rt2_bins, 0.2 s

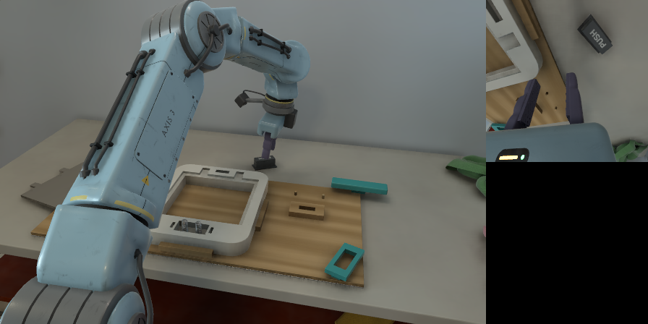R 696 -102 87, 1 12 -99, 99 -11 0, 39. Base. Camera -188 -216 507, 87 18 -46, 20 -98 1

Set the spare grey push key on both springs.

0 139 133 128 122 128 156 116 128 128 128
